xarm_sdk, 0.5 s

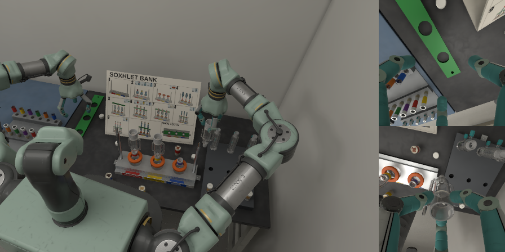R 549 -179 278, 0 0 -100, -10 -100 0, 28, tips 0 -22 146, 19 11 146, -19 10 146. L 526 401 148, 0 0 -100, 19 -98 0, 87, tips 0 52 146, 45 -26 146, -45 -26 146. Base. Camera -136 -253 1008, 66 14 -74, 32 -94 10
right.set_servo_cartesian([549.1, -179.2, 278.4, 180.0, -0.1, -5.5])
right.set_gripper_position(167)
right.move_thumb(0.0, -21.9, 145.6)
right.move_index(19.0, 10.8, 145.8)
right.move_middle(-19.5, 10.3, 145.8)
left.set_servo_cartesian([525.8, 401.4, 148.1, -179.9, 0.1, 11.2])
left.set_gripper_position(523)
left.move_thumb(0.0, 51.8, 146.5)
left.move_index(44.7, -26.0, 146.1)
left.move_middle(-44.9, -25.5, 146.4)
base.move(0.0, 0.0, 0.0)

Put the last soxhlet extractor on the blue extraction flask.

right.set_servo_cartesian([481.6, -105.1, 264.7, 180.2, -0.1, -5.5])
right.set_gripper_position(78)
right.move_thumb(0.0, -15.0, 143.6)
right.move_index(10.1, 5.2, 141.9)
right.move_middle(-11.1, 5.0, 141.9)
left.set_servo_cartesian([525.7, 401.6, 148.1, -179.9, 0.1, 11.2])
left.set_gripper_position(526)
left.move_thumb(0.0, 51.5, 146.4)
left.move_index(44.7, -25.9, 146.0)
left.move_middle(-45.3, -25.5, 146.3)
base.move(0.0, 0.1, 0.0)
